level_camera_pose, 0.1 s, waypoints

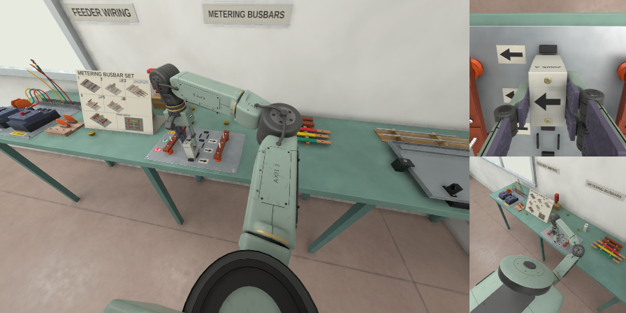R -189 412 504, 7 100 2, -98 6 20, 33. Base. Head 12 45. Camera 499, 0 71 71, 100 0 0
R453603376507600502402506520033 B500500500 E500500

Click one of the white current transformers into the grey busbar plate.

R453604376507600502402506521020 E499500
